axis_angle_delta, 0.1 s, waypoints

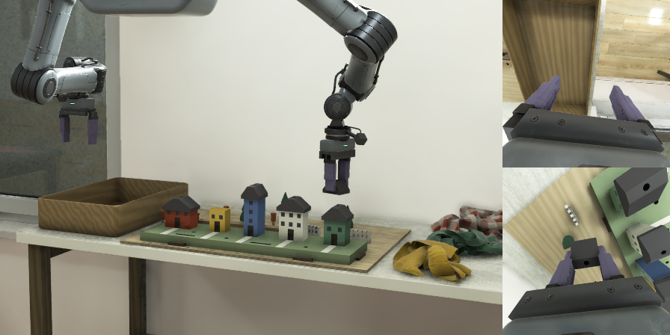R 323 -375 158, 1 0 -100, -94 35 -1, 44. L 300 420 239, -1 0 -100, 11 99 0, 94. Base. Camera -1725 -988 517, 91 38 -15, 39 -92 1

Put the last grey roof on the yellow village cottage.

right position: -2.0 4.5 1.6; rotation: 0.45 0.37 0.81 0.5; gripper: 3.5
left position: 0.0 0.0 -0.1; rotation: 0.36 -0.62 -0.70 0.7
base: 0.0 0.0 0.0
